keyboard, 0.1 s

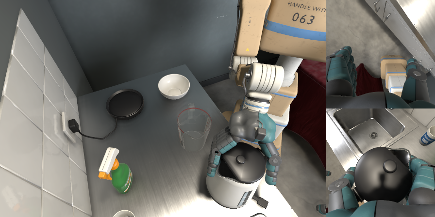R 186 569 220, -19 78 -60, -96 -1 29, 139, tips 0 -85 181, 43 80 183, 14 80 183, -14 80 183, -43 80 183. L 534 685 94, 0 100 0, -91 0 41, 156, tips 0 97 180, 43 -93 183, 14 -93 183, -14 -93 183, -43 -93 183. Camera 719, -5 78 63, 100 7 0

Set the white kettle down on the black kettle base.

R> x8 thumb 0 1 -1 index 0 -2 0 middle 0 -2 0 little 0 -2 0
